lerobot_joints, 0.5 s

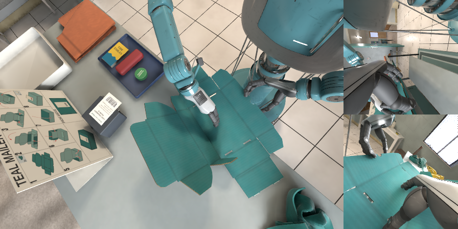R joints 69 31 -89 89 90 -43 -35, 447 -40 814, -5 4 -100, 12 99 3, 96, tips 15 -14 122, 21 106 124, 4 111 124. L joints -1 43 -44 135 26 -41 -63, 306 67 832, 68 -17 -71, 24 97 0, 65, tips 19 -5 124, 21 -86 125, 3 -83 125. Torso joints 310. Base. Camera 621 91 1463, -10 -32 -94, -71 69 -15
{"right_j1.pos": 69.3, "right_j2.pos": 31.5, "right_j3.pos": -89.4, "right_j4.pos": 89.1, "right_j5.pos": 90.5, "right_j6.pos": -42.7, "right_j7.pos": -34.8, "right_grip.pos": 100, "right_thumb_x.pos": 14.9, "right_thumb_y.pos": -13.7, "right_thumb_z.pos": 122.5, "right_index_x.pos": 21.1, "right_index_y.pos": 105.6, "right_index_z.pos": 124.2, "right_middle_x.pos": 4.1, "right_middle_y.pos": 111.1, "right_middle_z.pos": 124.4, "left_j1.pos": -0.6, "left_j2.pos": 42.9, "left_j3.pos": -44.4, "left_j4.pos": 135.5, "left_j5.pos": 26.4, "left_j6.pos": -41.4, "left_j7.pos": -62.8, "left_grip.pos": 67, "left_thumb_x.pos": 19.3, "left_thumb_y.pos": -4.8, "left_thumb_z.pos": 124.1, "left_index_x.pos": 21.2, "left_index_y.pos": -86.2, "left_index_z.pos": 124.8, "left_middle_x.pos": 3.3, "left_middle_y.pos": -82.8, "left_middle_z.pos": 124.6, "t1.pos": 309.9, "forward.pos": 0.0, "left.pos": 0.0, "turn_left.pos": 0.0}

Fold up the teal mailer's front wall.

{"right_j1.pos": 69.1, "right_j2.pos": 31.4, "right_j3.pos": -89.2, "right_j4.pos": 89.0, "right_j5.pos": 90.3, "right_j6.pos": -42.9, "right_j7.pos": -34.9, "right_grip.pos": 98, "right_thumb_x.pos": 13.8, "right_thumb_y.pos": -7.7, "right_thumb_z.pos": 124.4, "right_index_x.pos": 21.1, "right_index_y.pos": 105.8, "right_index_z.pos": 124.3, "right_middle_x.pos": 6.8, "right_middle_y.pos": 98.0, "right_middle_z.pos": 127.2, "left_j1.pos": 0.0, "left_j2.pos": 42.7, "left_j3.pos": -44.6, "left_j4.pos": 135.5, "left_j5.pos": 26.7, "left_j6.pos": -42.1, "left_j7.pos": -62.8, "left_grip.pos": 65, "left_thumb_x.pos": 3.9, "left_thumb_y.pos": -8.8, "left_thumb_z.pos": 123.3, "left_index_x.pos": 21.2, "left_index_y.pos": -85.3, "left_index_z.pos": 125.3, "left_middle_x.pos": 4.7, "left_middle_y.pos": -86.3, "left_middle_z.pos": 125.7, "t1.pos": 309.7, "forward.pos": 0.0, "left.pos": 0.1, "turn_left.pos": 0.0}
